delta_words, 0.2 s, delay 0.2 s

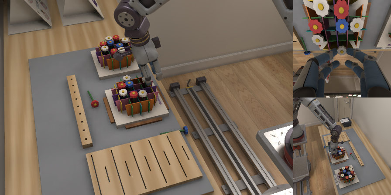R 18 665 787, 23 97 8, -31 0 95, 20, tips 18 -18 146, 18 18 147, -18 15 146, -18 -15 146. Base. Camera 777, 0 70 72, 100 0 0

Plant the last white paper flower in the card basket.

R left 1 down 6 away 1 close 3t500501500i500498499m500500500r500500500 B500500500
